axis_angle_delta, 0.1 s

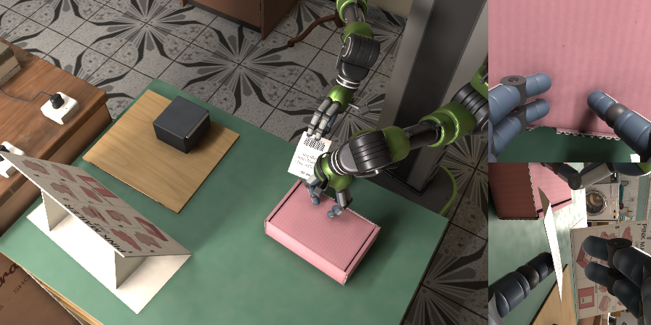R 419 -67 947, 94 12 -33, 33 4 94, 21, tips 0 -20 145, 12 19 147, -12 19 146. L 530 55 886, 21 8 -98, 10 -99 -6, 29, tips 0 23 145, 12 -23 147, -12 -23 146. Base. Camera 1076 354 1989, -38 -40 -83, -68 73 -4

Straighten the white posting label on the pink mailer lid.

right position: 0.1 0.0 0.0; gripper: 2.1; thumb: 0.0 0.0 0.1; index: 0.0 0.0 0.0; middle: 0.0 0.0 0.0
left position: 0.0 0.1 -0.6; rotation: 0.90 0.42 0.06 0.7; gripper: 3.4; thumb: 0.0 0.5 0.2; index: 0.0 0.0 0.0; middle: 0.0 0.0 0.0
base: 0.0 0.0 0.0
